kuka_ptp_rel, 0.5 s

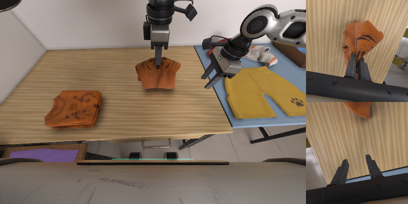R joints 98 60 -101 112 99 -77 -40, 407 -223 918, 0 17 -98, 100 1 0, 43. L joints 109 9 -99 84 109 -86 -18, 438 -18 996, 1 0 -100, -100 2 -1, 7. Torso joints 374. Base. Head 0 58. Camera 109 0 1232, 53 0 -85, 0 -100 0

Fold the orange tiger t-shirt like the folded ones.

L: PTP_REL {A1 5.83, A2 3.89, A3 3.87, A4 -0.32, A5 4.77, A6 -6.88, A7 3.89}
L: GRIP(7.6)
